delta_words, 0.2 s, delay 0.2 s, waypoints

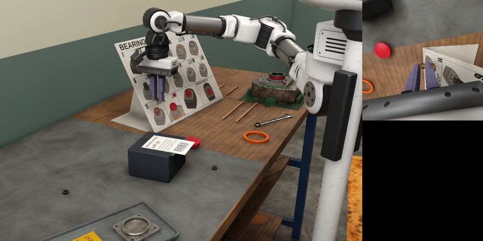R -69 388 1145, -1 100 1, -90 -1 43, 12. Base. Camera 1360, 0 38 93, 100 0 0

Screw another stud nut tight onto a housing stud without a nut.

R right 52 up 2 away 27 cw 1 tipright 1 close 3 B500500500
